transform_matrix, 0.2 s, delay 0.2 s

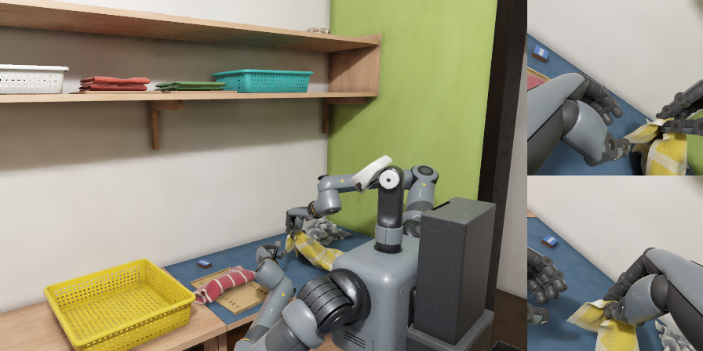R 530 -162 164, 35 -1 -94, 94 0 35, 0, tips 16 38 124, 24 51 125, 6 52 126, -13 47 121. L 521 -87 115, 13 -98 -17, -99 -13 0, 30, tips 17 -24 123, 26 -70 124, 6 -70 125, -15 -70 121. Base. Camera -389 834 663, 72 -67 -20, -69 -73 -2
right matrix: 0.000 0.936 0.352 0.530 1.000 0.002 -0.006 -0.162 -0.007 0.352 -0.936 0.164; gripper: 0.000; thumb: 0.016 0.038 0.124; index: 0.024 0.051 0.125; middle: 0.006 0.052 0.126; ring: -0.013 0.047 0.121
left matrix: 0.022 -0.991 0.130 0.521 -0.173 -0.132 -0.976 -0.087 0.985 -0.001 -0.174 0.115; gripper: 0.030; thumb: 0.017 -0.024 0.123; index: 0.026 -0.070 0.124; middle: 0.006 -0.070 0.125; ring: -0.015 -0.070 0.121
base: 0.000 0.000 0.000

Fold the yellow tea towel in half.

right matrix: 0.000 0.936 0.352 0.530 1.000 0.003 -0.007 -0.162 -0.007 0.352 -0.936 0.165; thumb: 0.019 0.059 0.117; index: 0.023 0.039 0.120; middle: 0.006 0.045 0.122; ring: -0.013 0.047 0.120
left matrix: 0.020 -0.992 0.128 0.522 -0.173 -0.130 -0.976 -0.092 0.985 -0.002 -0.174 0.113; thumb: 0.017 -0.023 0.123; index: 0.026 -0.071 0.125; middle: 0.006 -0.069 0.124
